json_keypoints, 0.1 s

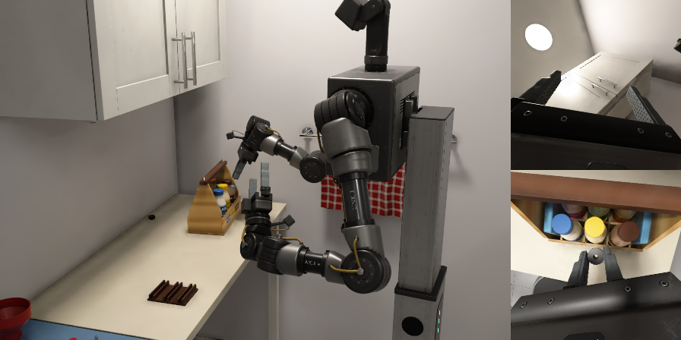R 647 -274 198, 38 18 -91, 53 -84 6, 24. L 303 240 378, 26 -59 77, 56 -55 -62, 110. Base. Camera -344 1582 824, 42 -86 -28, -90 -44 -1
{"right": {"points": [601.1, -294.7, 307.0, 634.9, -254.8, 196.7, 658.6, -292.3, 199.3]}, "left": {"points": [271.0, 310.4, 286.4, 339.2, 204.1, 338.2, 266.0, 275.7, 418.3]}, "base": [0.0, 0.0, 0.000]}

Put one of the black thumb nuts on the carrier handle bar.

{"right": {"points": [610.7, -262.5, 329.3, 655.6, -237.9, 220.3, 663.2, -256.3, 221.1]}, "left": {"points": [271.1, 310.3, 286.4, 339.3, 204.1, 338.2, 266.1, 275.7, 418.3]}, "base": [-0.1, 0.0, 0.000]}
